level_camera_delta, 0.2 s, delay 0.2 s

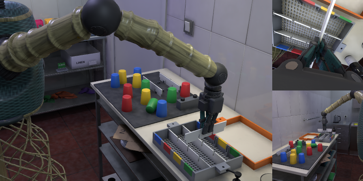R 284 694 1096, -4 100 -2, 53 1 -85, 3. Base. Camera 841, 0 44 90, 100 -1 0

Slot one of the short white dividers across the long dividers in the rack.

R506535464499509499497 B500500500
